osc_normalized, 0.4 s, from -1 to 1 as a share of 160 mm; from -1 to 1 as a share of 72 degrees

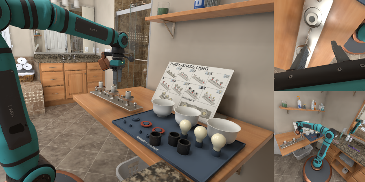R 441 294 958, -1 1 -100, -48 -88 -1, 61. Base. Camera 299 -630 1156, 26 93 -26, 96 -26 5

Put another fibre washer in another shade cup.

[0.181, -0.555, -0.064, 0.000, 0.000, 0.000, -0.11, 0.000, 0.000, 0.000]
